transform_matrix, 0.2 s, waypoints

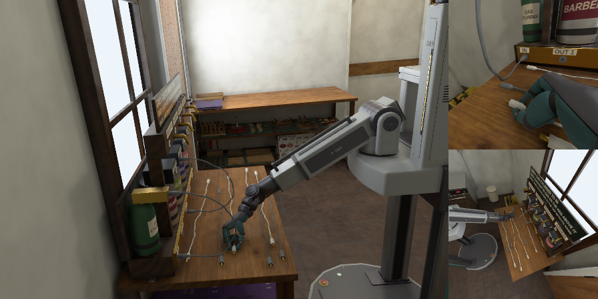R 638 168 11, -3 68 -74, 99 9 4, 0, tips 20 35 122, 16 64 122, 6 37 86, -9 31 78, -18 32 70. Base. Camera 620 1231 798, 2 -94 -34, -100 1 -8
matrix: -0.096 0.995 -0.035 0.638 0.731 0.094 0.676 0.168 0.675 0.039 -0.736 0.011; gripper: 0.000; thumb: 0.020 0.035 0.122; index: 0.016 0.064 0.122; middle: 0.006 0.037 0.086; ring: -0.009 0.031 0.078; little: -0.018 0.032 0.070
base: 0.000 0.000 0.000

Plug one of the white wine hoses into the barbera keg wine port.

matrix: -0.095 0.995 -0.037 0.638 0.735 0.095 0.671 0.169 0.671 0.037 -0.741 0.006; thumb: 0.016 0.045 0.118; index: 0.016 0.057 0.120; middle: 0.006 0.035 0.084; ring: -0.009 0.030 0.075; little: -0.017 0.032 0.068
